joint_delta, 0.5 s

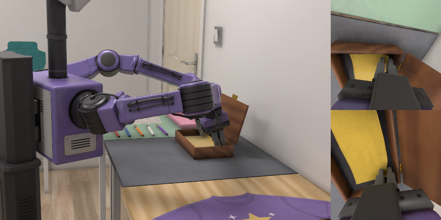R joints 115 54 64 104 -68 -83 5, 567 -254 41, 31 -2 -95, 88 -37 30, 12. L joints 116 -18 36 46 -8 -64 124, 630 -103 41, 23 -21 -95, 88 -37 29, 12. Torso joints 580. Base. Camera -530 -1329 508, 60 77 -22, 79 -61 3

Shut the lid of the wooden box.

R544487508486557451504506 L535511513506520465508504 B500500500
